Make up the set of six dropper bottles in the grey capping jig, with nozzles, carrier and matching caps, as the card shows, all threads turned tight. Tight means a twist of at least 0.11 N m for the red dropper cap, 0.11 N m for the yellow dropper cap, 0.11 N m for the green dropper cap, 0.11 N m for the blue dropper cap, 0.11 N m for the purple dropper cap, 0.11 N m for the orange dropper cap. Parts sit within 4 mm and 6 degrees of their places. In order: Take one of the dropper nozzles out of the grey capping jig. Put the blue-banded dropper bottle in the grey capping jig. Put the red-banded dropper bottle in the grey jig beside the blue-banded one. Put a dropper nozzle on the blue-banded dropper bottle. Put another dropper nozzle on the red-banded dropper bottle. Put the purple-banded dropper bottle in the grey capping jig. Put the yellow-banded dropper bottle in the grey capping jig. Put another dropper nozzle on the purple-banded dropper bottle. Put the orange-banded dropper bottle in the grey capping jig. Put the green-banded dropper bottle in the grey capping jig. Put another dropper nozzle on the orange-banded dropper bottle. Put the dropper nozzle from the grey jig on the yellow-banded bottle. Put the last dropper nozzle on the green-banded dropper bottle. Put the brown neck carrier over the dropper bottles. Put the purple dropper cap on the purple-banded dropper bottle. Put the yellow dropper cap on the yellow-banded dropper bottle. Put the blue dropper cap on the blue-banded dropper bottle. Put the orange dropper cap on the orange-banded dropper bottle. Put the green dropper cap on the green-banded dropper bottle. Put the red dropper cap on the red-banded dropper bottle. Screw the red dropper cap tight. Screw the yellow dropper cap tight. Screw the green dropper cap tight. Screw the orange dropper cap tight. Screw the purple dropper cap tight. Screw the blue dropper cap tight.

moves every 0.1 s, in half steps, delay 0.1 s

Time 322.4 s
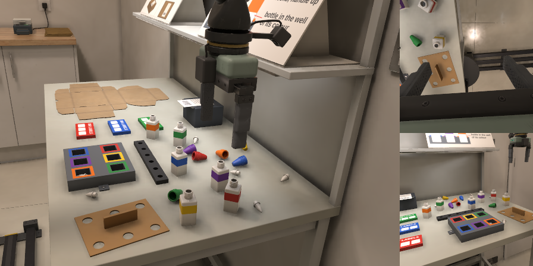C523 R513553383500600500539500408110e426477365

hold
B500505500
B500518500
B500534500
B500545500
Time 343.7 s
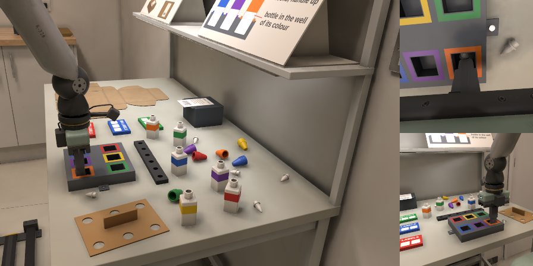C523 R434608436500600500539500408000e400473400

R500488503
R506482503
R511482506
R517488506
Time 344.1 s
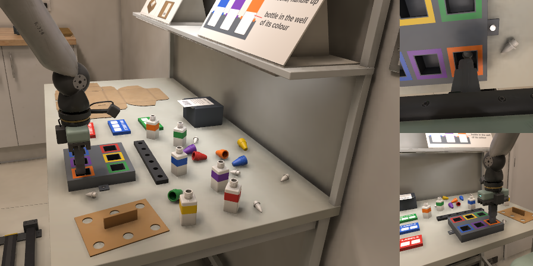C523 R434605436500600500539500408000e398472399

R518494508
R513500505
R507500502
hold
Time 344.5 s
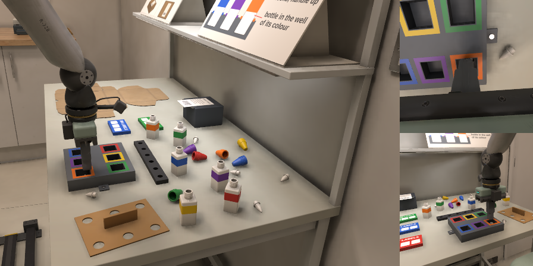C523 R437604438500600500539500408000e399472400

R500500500
hold
hold
R490502492
R484506485
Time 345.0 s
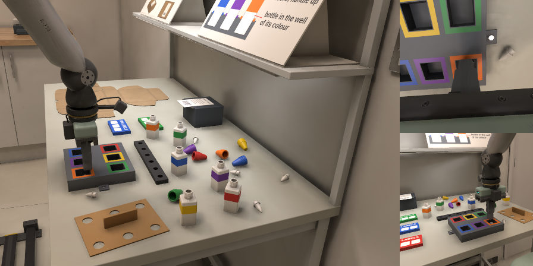C523 R437604438500600500539500408000e399472400

R485508487
R488512489
R492516494
R499516499
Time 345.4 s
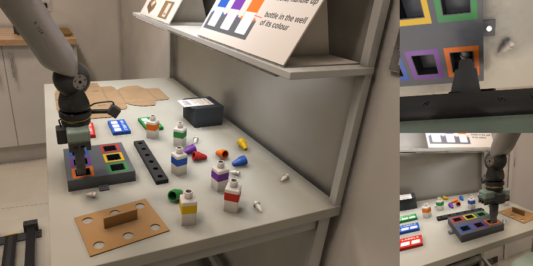C523 R434606435500600500539500408000e398472399

R504512502
R506506503
R503506506
R498506510
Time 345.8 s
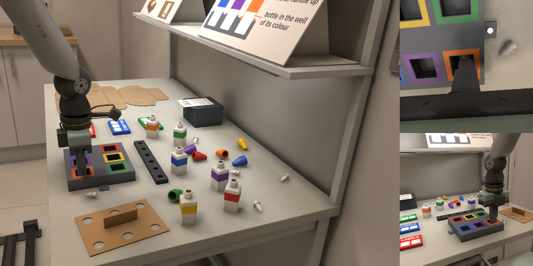C523 R435608435500600500539500408000e400473400

R497504511
R495502510
R496494504
R499484499
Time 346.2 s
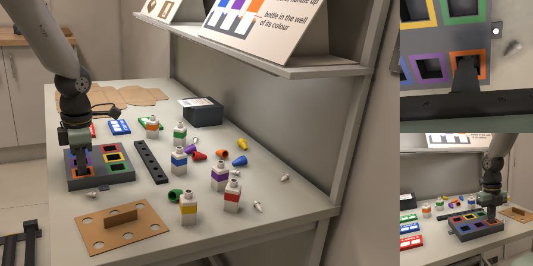C523 R434607438500600500539500408000e400473401

R506482497
R513484499
R515492502
R515498505
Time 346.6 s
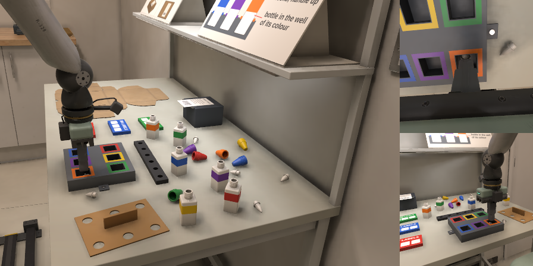C523 R436604437500600500539500408000e398472399

R510500505
hold
hold
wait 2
R485502498
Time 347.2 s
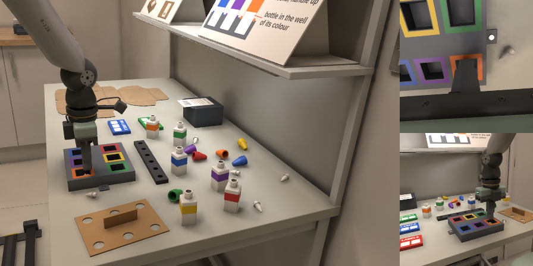C523 R437604438500600500539500408000e399472400

R471506494
R478512496
R492520500
R499518501
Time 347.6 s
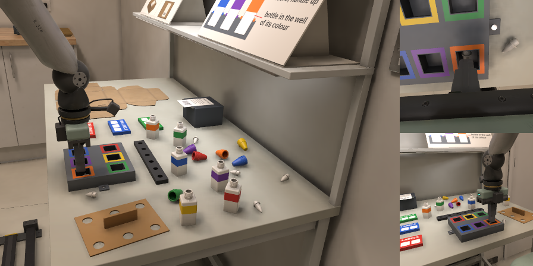C523 R433605437500600500539500408000e398472400

R500512500
R506506500
R507504502
R507504502
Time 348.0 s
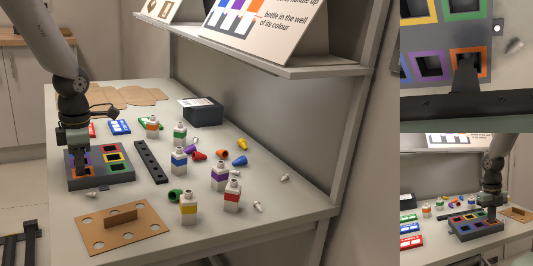C523 R433608437500600500539500408000e400473401

hold
R504506496
R505506493
hold
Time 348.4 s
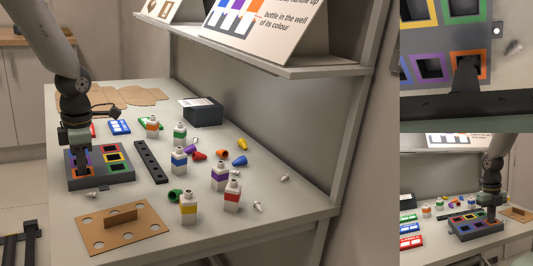C523 R434608437500600500539500408000e401473401

R502504496
R501498499
R500492500
R497484500
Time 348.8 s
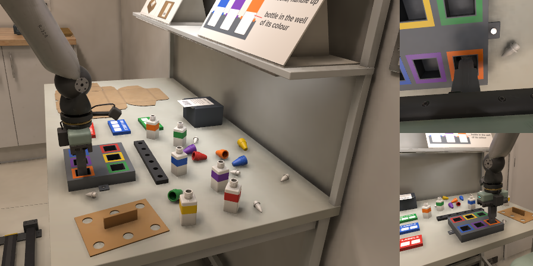C523 R435607437500600500539500408000e400473401

R500480500
R513486505
R522494510
R517498506
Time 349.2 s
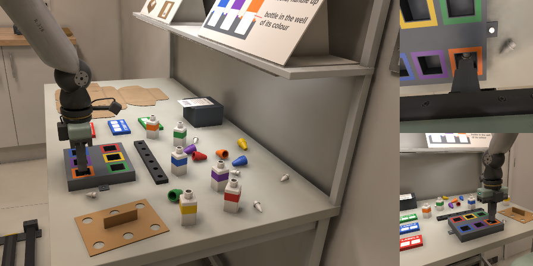C523 R436604437500600500539500408000e398472399

hold
hold
hold
hold
R486504494500500500510
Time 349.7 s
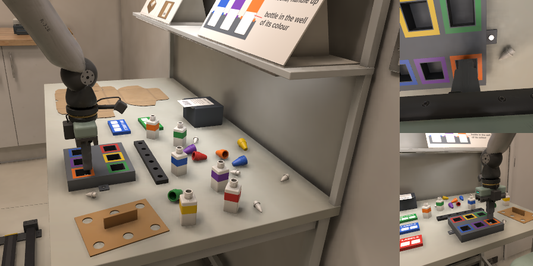C523 R438604438500600500539500408000e399472400

R474508489
R480510493
R493514498
R499512499
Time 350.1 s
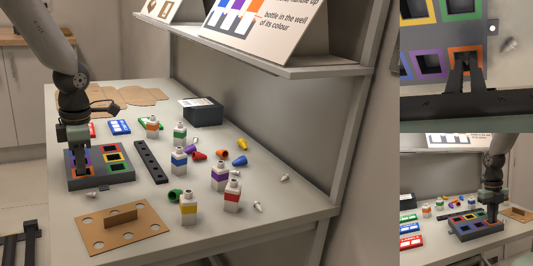C523 R434605436500600500539500408010e398472399

R497506497500500500503
hold
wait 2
R499506499
R499510499
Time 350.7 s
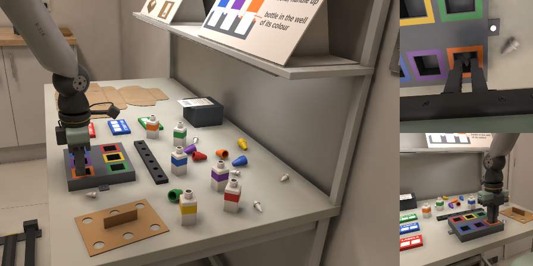C523 R434607436500600500539500408012e399472400

R499516499
R499520499
R499520499
R499522499
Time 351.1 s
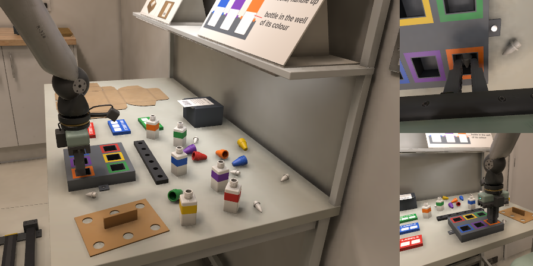C523 R434608436501600500539500408012e400473401

hold
hold
R499508499
R499496499
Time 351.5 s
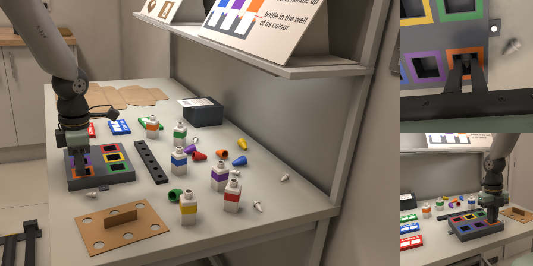C523 R434608436501600500539500408012e400473401

R496494498
hold
R496496498
R496498498
R496502498
R496508498
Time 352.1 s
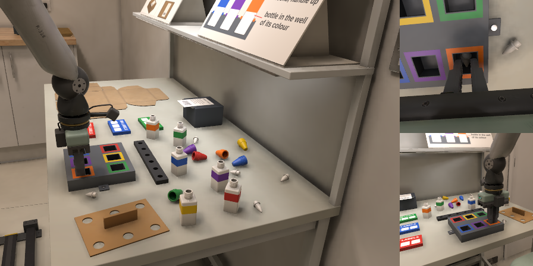C523 R433608436501600500539500408012e400473401

R497512500
R499516499
R499516499e518506502
hold
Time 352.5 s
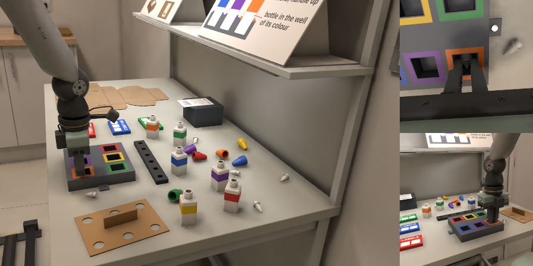C523 R433609436500600500539500408012e401473401

hold
hold
R499506499
R499510499
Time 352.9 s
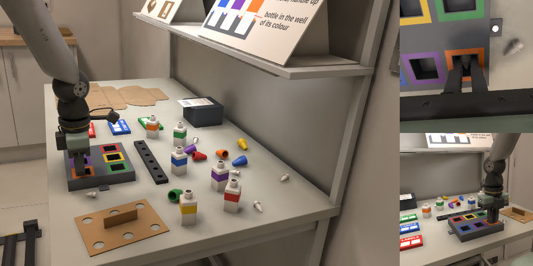C523 R433610436500600500539500408012e402473401

R500512500
R500512500
hold
R500506500500500500497
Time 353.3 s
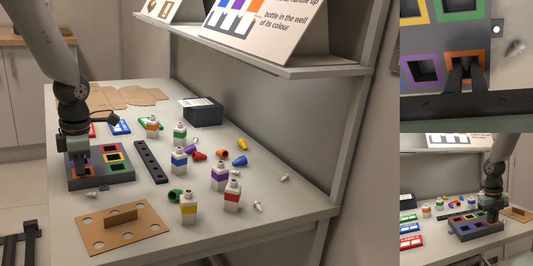C523 R433611436500600500539500408012e404474402

hold
R500502500
hold
hold
R500502500500500500496
R500502500500500500508
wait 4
R500496500500500500490
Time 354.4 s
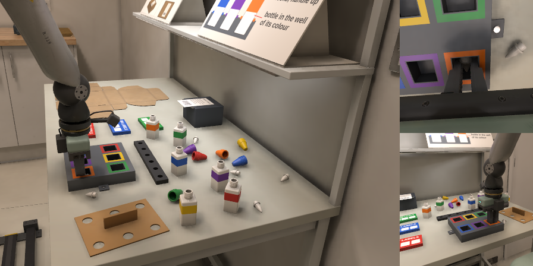C523 R433612436500600500539500408011e404474402

R500488500
R501472501
R501462501
R501464501
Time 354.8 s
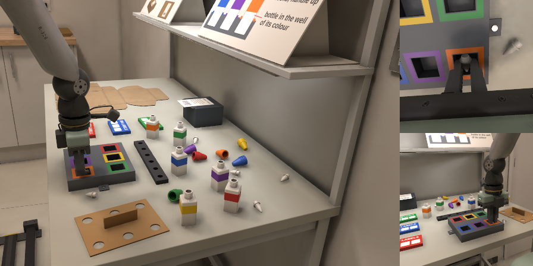C523 R434607436500600500539500408011e401473400

R500474500
R500488500
R500496500
hold
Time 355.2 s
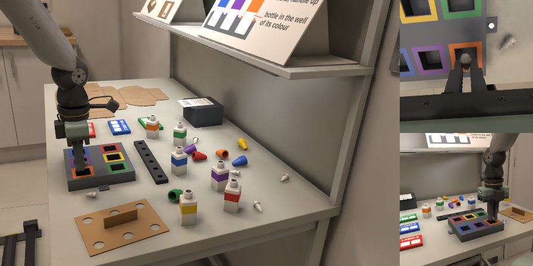C523 R433603436500600500539500408011e396471397

hold
R503494500
R506486503
R518480511
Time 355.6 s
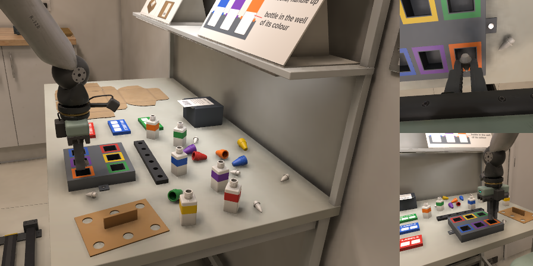C523 R434602436500600500539500408011e395471397

R536478522
R562484538
R582490552
R596496558
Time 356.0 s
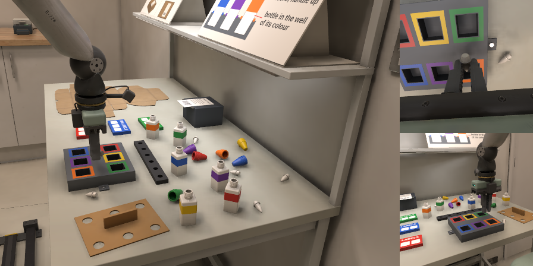C523 R442598441500600500539500408011e399472398

R600500563
R603504563
R600510560
R593524558
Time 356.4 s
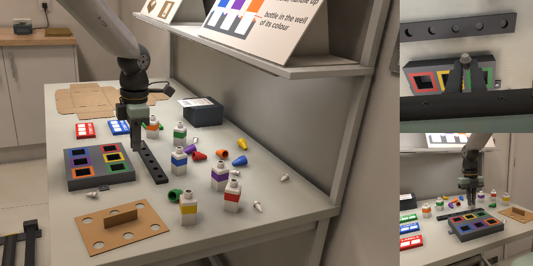C523 R467598457499600500539500408011e416480407

R584540554
R567550541
R548550529
R526536517
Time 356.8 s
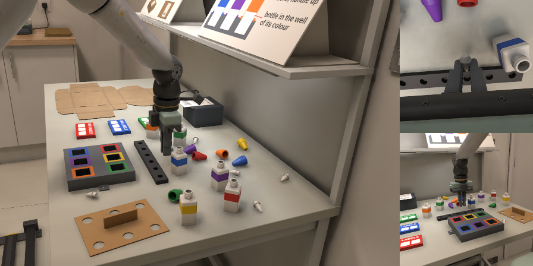C523 R484607467499600499539500408011e431492416

R511522509
R503518503
R500518500
hold
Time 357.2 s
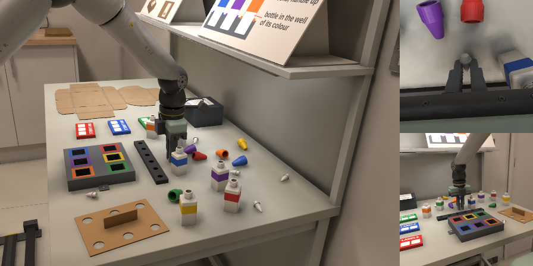C523 R486612469500600500539500408011e435497419

R500502500
hold
hold
R500500500500500500521
hold
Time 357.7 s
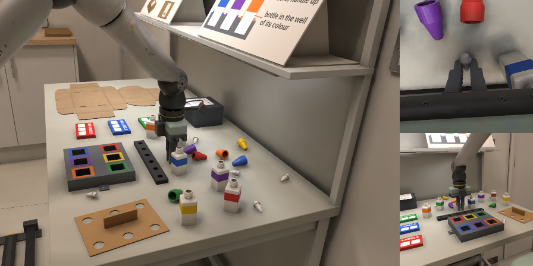C523 R486613469500600500539500408011e436498420

hold
hold
hold
hold
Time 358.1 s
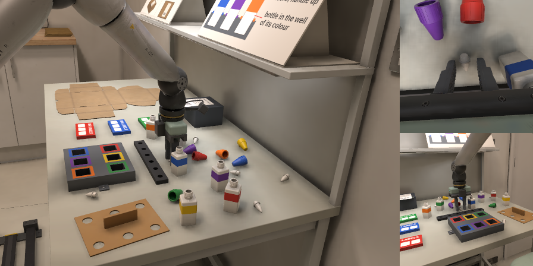C523 R486613469500600500539500408032e436498420

R500488500
R500472497
R502444493500498500500
R503416492500496500520
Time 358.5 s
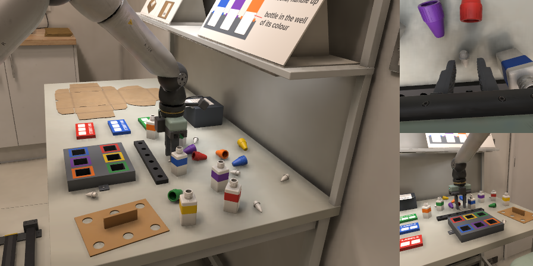C523 R486608469500600500539500408032e435496419

R505394490500496500500
R506382486500494500500
R506378483500494500500
R506378483499494501500
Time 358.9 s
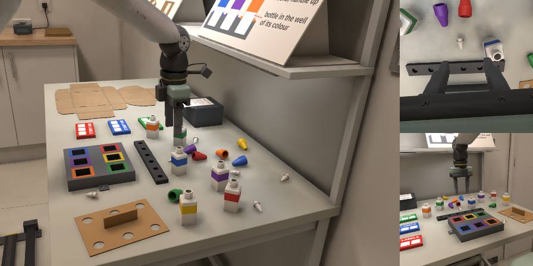C523 R488584466501600500543500410052e427488412

R508390482499492501500
R509412481500492500500
R510460475500492500500e497494479
R513516472499490501500e511502482
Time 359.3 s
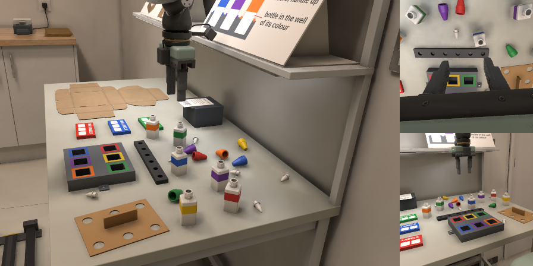C523 R489562462501600500548500412052e421482407

R513570472499490501500
R510604475500490500500
R510606478500492500500
R508590485500494500500
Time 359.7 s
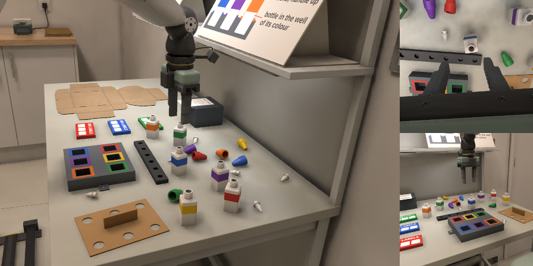C523 R492579455500600500555500416052e425484405

R505562490
R502534493501498499500
R499514499
R499504501500500500500
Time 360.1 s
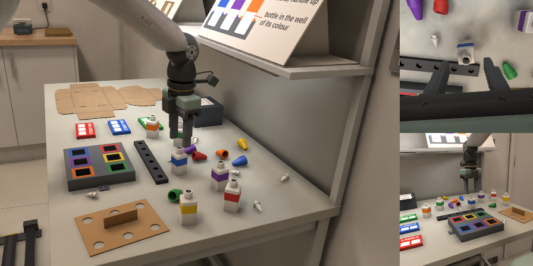C523 R493591453500600500557500418052e430488406

hold
hold
hold
R500516500500498500500
R500532500
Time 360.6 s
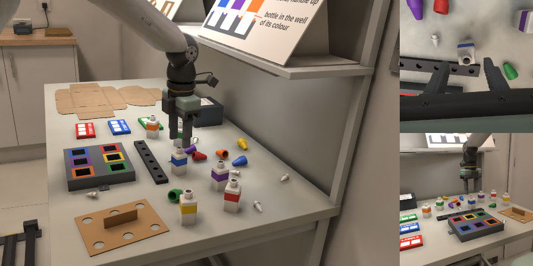C523 R493591454500600500557500418052e430488406

R500546500500498500500
R500550500
R500540500
R500524500500500500460
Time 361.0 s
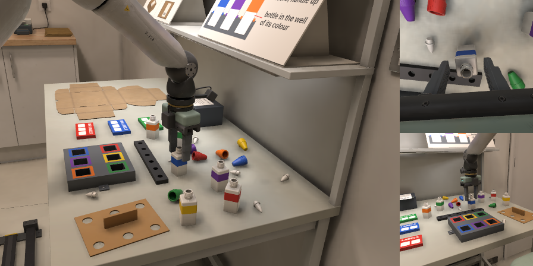C523 R493601454500600500558500418052e434491407

R499512499500500500460
R500504500500500500460
R500500500500500500490
R500500500500500500490
R500500500500500500490
hold
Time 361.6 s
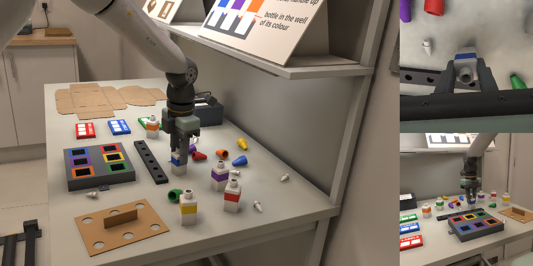C523 R493603454500600500558500418031e435492408

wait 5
R499492499
R494480500
R479464503500502500500
R460452507500504500500
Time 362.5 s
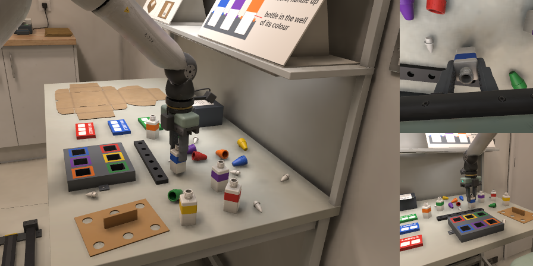C523 R491600454500600500558500418031e434491408

R432452511500506500500
R404462514499508501500
R386476517499510501500
R376490518500512500500
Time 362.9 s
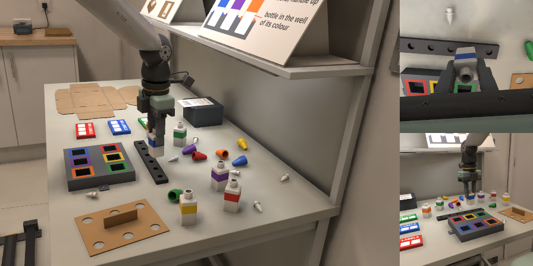C523 R477592456500600500554500416031e421482406

R373498518500512500500
R373500518500510503500
R374500519500510503500
R379502518500512500500
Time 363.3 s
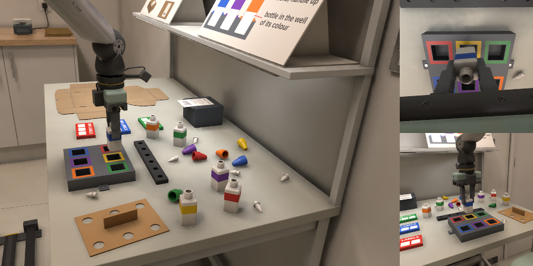C523 R446590460500600500546500411031e405475405

R397506515500510500500
R423512510501506501500
R454514506500504503500
R479510503
